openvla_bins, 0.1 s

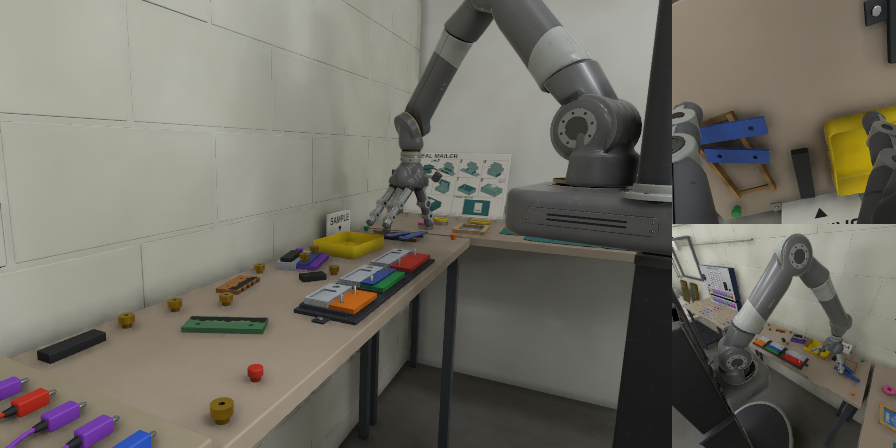R 209 -3 1309, -1 99 16, -76 10 -64, 152, tips 0 -93 176, 30 124 157, 0 91 178, -30 125 157. Base. Camera 1085, 1 -99 -17

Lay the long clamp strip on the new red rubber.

134 126 146 127 118 128 255 128 128 128 128 128 128 128 128 128 128 128 128 128 128 128
